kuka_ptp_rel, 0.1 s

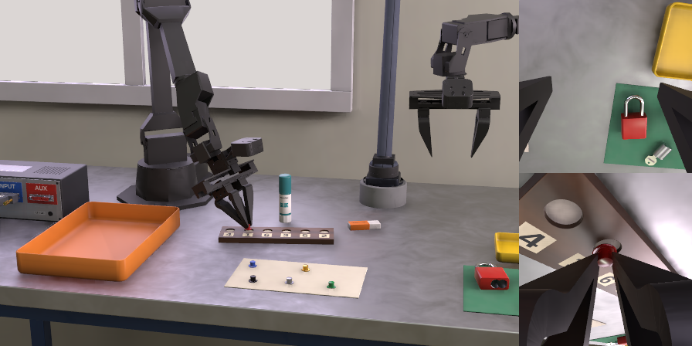R joints 37 -6 146 56 21 -78, 270 -234 30, 18 51 -84, -91 41 6, 8. L joints 55 9 85 2 88 58, 286 141 189, -4 1 -100, -6 100 1, 66. Camera 1731 144 537, -94 -23 -26, -23 97 -1

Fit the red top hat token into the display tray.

R: PTP_REL {A1 0.14, A2 0.12, A3 0.10, A4 1.25, A5 -0.42, A6 -1.00}
R: GRIP(5.3)
